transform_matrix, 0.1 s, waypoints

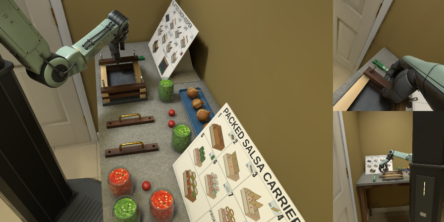R 41 552 94, 1 1 -100, -64 77 0, 20, tips 19 37 148, 30 76 150, 8 76 150, -14 52 67. Base. Camera 674 -303 711, -28 68 -68, 91 40 2
matrix: -0.769 -0.639 0.008 0.041 -0.639 0.769 0.009 0.552 -0.012 0.002 -1.000 0.094; gripper: 0.020; thumb: 0.019 0.037 0.148; index: 0.030 0.076 0.150; middle: 0.008 0.076 0.150; ring: -0.014 0.052 0.067
base: 0.000 0.000 0.000

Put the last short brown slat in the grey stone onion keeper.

matrix: -0.777 -0.629 0.008 0.041 -0.629 0.777 0.013 0.553 -0.015 0.005 -1.000 0.089; gripper: 0.005; thumb: 0.021 0.059 0.141; index: 0.029 0.065 0.146; middle: 0.007 0.064 0.145
base: 0.001 0.000 0.000
